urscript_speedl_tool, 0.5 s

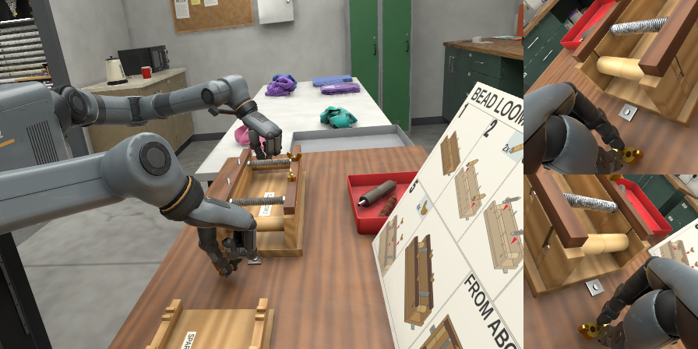R -84 342 545, -1 100 -1, 91 1 42, 0, tips 16 39 123, 24 52 124, 6 44 71, -13 40 63. L -25 343 1049, -1 100 0, -82 -1 57, 0, tips 16 -40 123, 24 -52 124, 6 -44 71, -13 -41 63. Camera 370, -4 34 94, 99 10 0

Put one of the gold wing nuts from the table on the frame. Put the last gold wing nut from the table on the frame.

speedl(in_tool([-0.001, 0.000, -0.040, 0.00, 0.00, 0.00]), a=5) # right
rq_move(255) # right
set_thumb([0.000, -0.002, -0.001]) # right
set_index([0.000, -0.003, 0.000]) # right
set_middle([0.000, 0.000, -0.009]) # right
set_ring([0.000, 0.002, -0.010]) # right
speedl(in_tool([0.001, 0.001, -0.041, 0.00, 0.00, 0.00]), a=5) # left
rq_move(254) # left
set_thumb([0.000, 0.000, 0.000]) # left
set_index([0.000, 0.000, 0.000]) # left
set_middle([0.000, 0.000, -0.007]) # left
set_ring([0.000, -0.002, -0.007]) # left
